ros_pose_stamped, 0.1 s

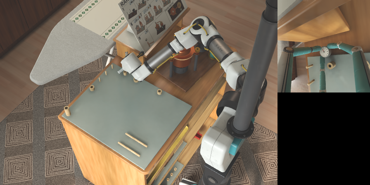R 719 -314 31, 44 -42 -80, -57 55 -61, 24, tips 0 -14 196, 20 6 198, -20 7 198. Base. Camera -146 678 1615, 37 -45 -81, -81 -58 -4
pose: {position: {x: 0.7190, y: -0.3137, z: 0.0314}, orientation: {x: -0.369, y: 0.872, z: -0.294, w: 0.127}}
gripper: {position: 0.0243}
thumb: {thumb_x: 0.0000, thumb_y: -0.0138, thumb_z: 0.1961}
index: {index_x: 0.0195, index_y: 0.0061, index_z: 0.1985}
middle: {middle_x: -0.0203, middle_y: 0.0067, middle_z: 0.1981}
base: {forward: 0.0000, left: 0.0000, turn_left: 0.000}

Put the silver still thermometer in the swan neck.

pose: {position: {x: 0.7186, y: -0.3132, z: 0.0388}, orientation: {x: -0.369, y: 0.872, z: -0.294, w: 0.127}}
gripper: {position: 0.0095}
thumb: {thumb_x: 0.0000, thumb_y: -0.0144, thumb_z: 0.1960}
index: {index_x: 0.0058, index_y: 0.0031, index_z: 0.1948}
middle: {middle_x: -0.0067, middle_y: 0.0035, middle_z: 0.1944}
base: {forward: 0.0001, left: -0.0002, turn_left: 0.000}
